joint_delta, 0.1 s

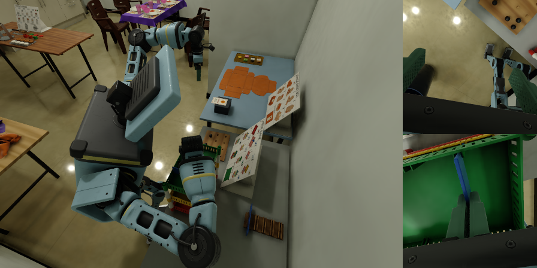R joints 125 40 -82 133 -73 95 -59, 330 -138 335, 0 0 -100, -45 -89 0, 3. L joints 13 125 25 97 126 -96 20, 412 434 483, 0 0 -100, 0 -100 0, 110. Torso joints 433. Base. Camera 313 -544 1070, 8 65 -75, 99 -12 0

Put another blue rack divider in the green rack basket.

R494501496503491497502497 B500500500
